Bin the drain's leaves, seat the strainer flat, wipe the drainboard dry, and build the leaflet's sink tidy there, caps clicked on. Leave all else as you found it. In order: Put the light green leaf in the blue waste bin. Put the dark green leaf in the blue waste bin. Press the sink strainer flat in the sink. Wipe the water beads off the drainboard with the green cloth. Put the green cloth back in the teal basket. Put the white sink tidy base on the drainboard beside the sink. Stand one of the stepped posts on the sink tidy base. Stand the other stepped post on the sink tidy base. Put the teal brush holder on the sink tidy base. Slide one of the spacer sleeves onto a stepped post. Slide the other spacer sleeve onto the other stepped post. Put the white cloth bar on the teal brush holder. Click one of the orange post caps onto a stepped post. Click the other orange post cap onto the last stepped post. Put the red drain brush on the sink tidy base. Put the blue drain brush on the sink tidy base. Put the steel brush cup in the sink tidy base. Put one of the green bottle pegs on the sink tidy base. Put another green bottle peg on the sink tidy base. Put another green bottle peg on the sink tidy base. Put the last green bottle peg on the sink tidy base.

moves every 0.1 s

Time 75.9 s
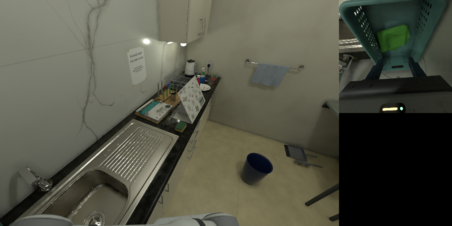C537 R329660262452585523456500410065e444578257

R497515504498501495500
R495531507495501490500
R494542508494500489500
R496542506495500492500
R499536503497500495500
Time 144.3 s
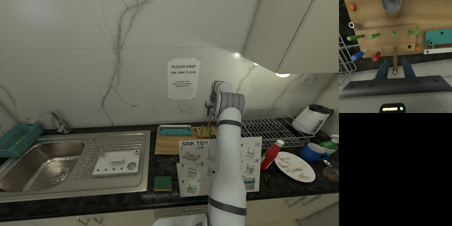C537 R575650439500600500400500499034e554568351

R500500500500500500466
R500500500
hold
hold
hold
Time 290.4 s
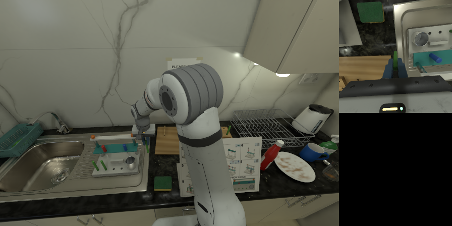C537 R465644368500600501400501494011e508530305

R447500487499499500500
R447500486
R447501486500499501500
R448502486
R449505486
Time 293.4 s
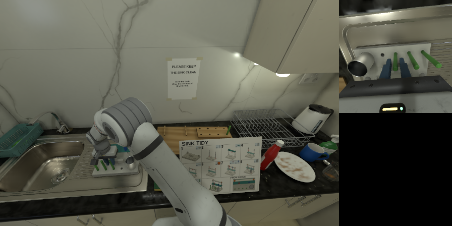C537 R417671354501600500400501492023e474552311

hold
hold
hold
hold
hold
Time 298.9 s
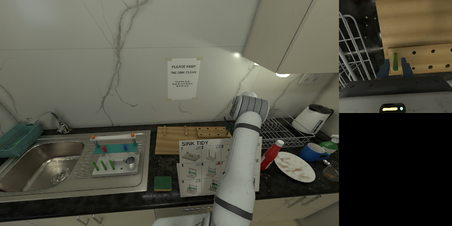C537 R608667422500600500400500499030e572569346

hold
R500500500500500500470
hold
hold
hold
hold
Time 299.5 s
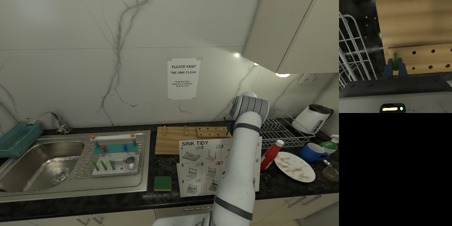C537 R608668422500600500400500499011e572569346

hold
hold
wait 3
R500483500
R499466500
R496452498
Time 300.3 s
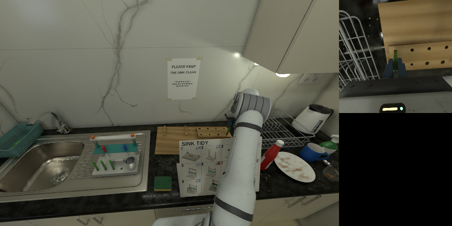C537 R608658422500600500400500499011e571566344

R490449495
R476458491
R461471485
R450484482500499500500
R447493480
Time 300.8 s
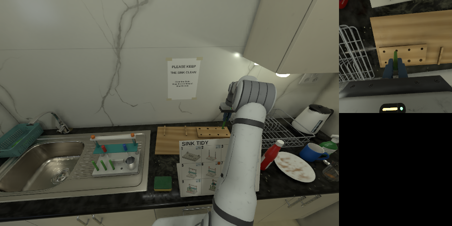C537 R590641415501600501400501499011e561550335

R447497480
R447497481499499501500
R446497480
R446498480500499500500
R446498480
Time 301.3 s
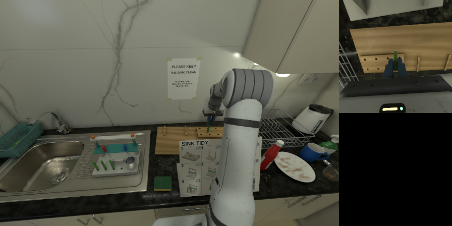C537 R561640404501600501400501497011e547538325

R446497480
R447497481500499501500
R447497480
R446497480
R446497480
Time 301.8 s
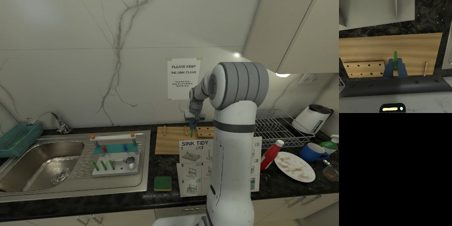C537 R532639394501600501400501496011e535531315

R446497481499499501500
R447497481
R447497481500499500500
R446498480
R446498480500499501500
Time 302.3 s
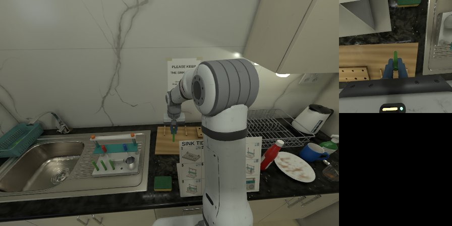C537 R503638383501600501400501495011e524528308

R446497481
R447497481
R446497481500499501500
R446497480
R446498480
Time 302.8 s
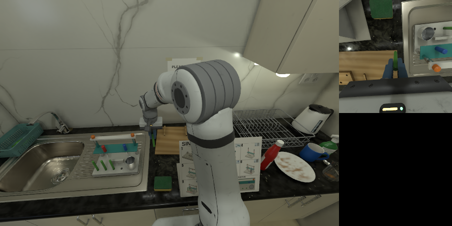C537 R474636372500600501400500493011e515528303

R446498481499499500500
R447497481
R446497481500499501500
R447499480
R448507481
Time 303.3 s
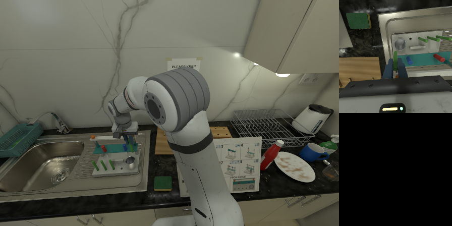C537 R445636361501600501400501492011e503531302

R452518483500499500500
R462533487
R473543491
R483542495
R489533497
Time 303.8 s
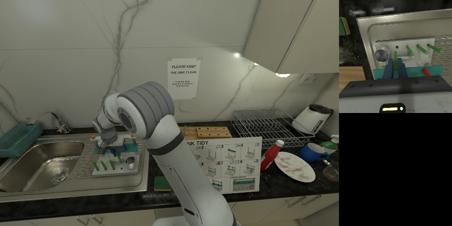C537 R429654355501600501400501491011e488540306

R495518498500500501500
hold
hold
hold
R500508499
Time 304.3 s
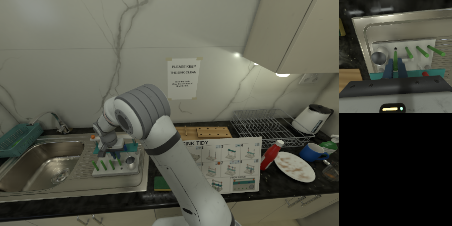C537 R428657355500600501400500491011e485542307

R500517498
R500519499499500500500
R500515499
R500511500
R500511500
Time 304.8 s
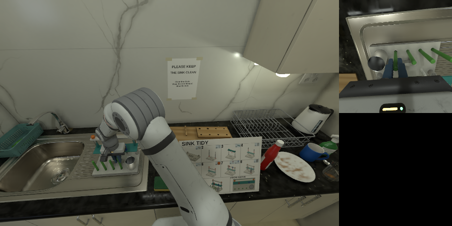C537 R428665354500600500400500491011e482545310

R500513500
R500515500
R500509500
R500503500
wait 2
R500501500500500500512
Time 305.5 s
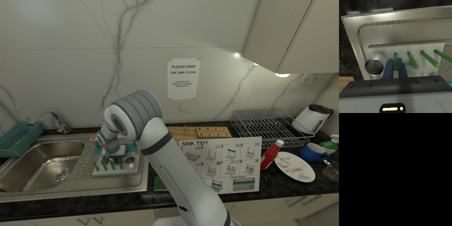C537 R428670355500600500400500491011e480547311

hold
hold
R500500500
hold
hold
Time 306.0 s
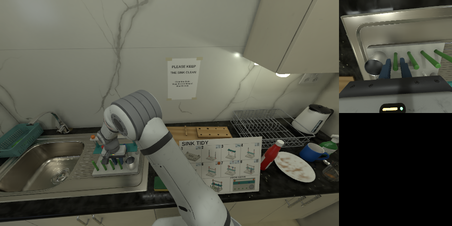C537 R428670354500600500400500491023e480547311

hold
hold
R500486500
R500471499500500500540
R500459497501500500540
R498454493501500500540
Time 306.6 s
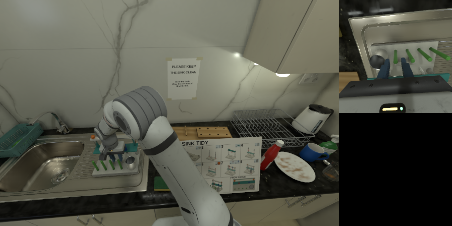C537 R428660354500600500400500491033e484542307

R494454485503500500540
R490457476506500500540
R488460471507501500540
R488463471506501500540
R491470476505500500540
